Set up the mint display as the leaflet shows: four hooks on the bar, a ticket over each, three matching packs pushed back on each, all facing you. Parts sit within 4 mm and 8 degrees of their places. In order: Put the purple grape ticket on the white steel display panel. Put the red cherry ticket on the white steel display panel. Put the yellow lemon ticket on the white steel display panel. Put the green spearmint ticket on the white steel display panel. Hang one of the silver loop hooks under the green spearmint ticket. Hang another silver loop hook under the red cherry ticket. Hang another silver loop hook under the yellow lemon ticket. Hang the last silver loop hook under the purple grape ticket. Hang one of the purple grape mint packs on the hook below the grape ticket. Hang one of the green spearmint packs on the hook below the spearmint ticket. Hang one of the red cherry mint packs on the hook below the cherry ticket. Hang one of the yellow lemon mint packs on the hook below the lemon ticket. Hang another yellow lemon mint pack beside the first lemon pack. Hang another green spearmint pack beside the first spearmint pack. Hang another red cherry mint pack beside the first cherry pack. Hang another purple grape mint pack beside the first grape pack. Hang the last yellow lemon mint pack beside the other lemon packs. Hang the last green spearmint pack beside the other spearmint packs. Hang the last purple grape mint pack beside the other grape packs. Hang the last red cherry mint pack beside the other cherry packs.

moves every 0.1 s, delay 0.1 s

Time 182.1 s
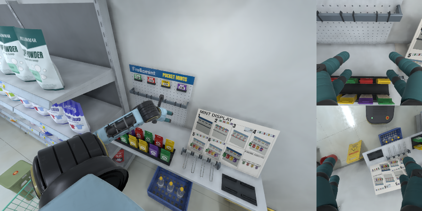C540 R586543255500600500430500571112t519434631i519566631m481566631r481434631e581499179 L509620365529571564591501458067t518541631i519458631m481459631r481541631e426607305 E545540

L536546464498501500500e524521488
L535547465e525521485
L534549467498501500500e525520483
L533550468e526519482
L532552470498500500500e527518482
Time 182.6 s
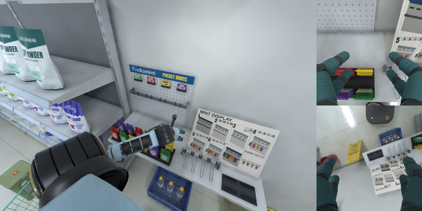C540 R586543255500600500430500571112t519434631i519566631m481566631r481434631e580499179 L524640351529573562590500457067t518541631i519458631m481459631r481541631e436616299 E545540

L532553471e527516481
L532553471498500500500e529515482
L531552472
L527547475499501501500
L522539479
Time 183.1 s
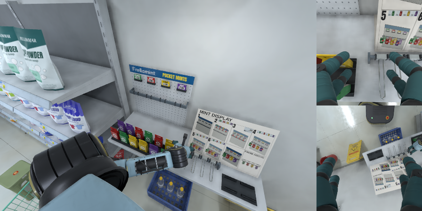C540 R586543255500600500430500571112t519434631i519566631m481566631r481434631e580499179 L538662339528574561591500458067t518541631i519458631m481459631r481541631e448622291 E545540

L514525486499501500500
hold
hold
hold
hold
